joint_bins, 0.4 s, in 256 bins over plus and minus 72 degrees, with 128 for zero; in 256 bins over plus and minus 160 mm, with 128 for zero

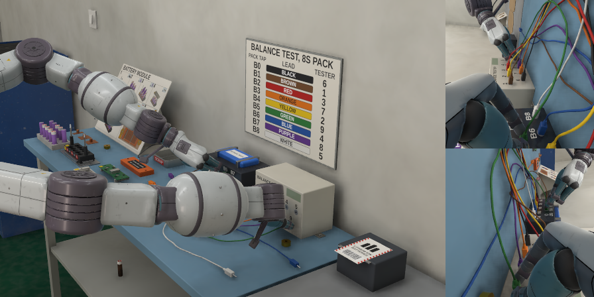R joints -55 119 78 57 161 -49 -143, 949 -564 38, 78 4 -62, 1 100 7, 0, tips 20 45 153, 25 71 156, 9 55 83. L joints 142 6 -122 78 33 -14 27, 947 -240 82, 78 -7 -62, 1 100 -10, 0, tips 20 -46 152, 25 -72 155, 9 -56 79. Torso joints 275. Base. Camera -27 -1702 763, 53 78 -32, 83 -56 0

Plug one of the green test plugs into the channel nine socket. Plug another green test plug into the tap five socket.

129 126 128 132 127 129 129 0 128 130 127 128 126 127 128 128 127 128 128 128 128 128 128 128 0 127 135 131 126 121 130 128 128 128 128 128 128 128
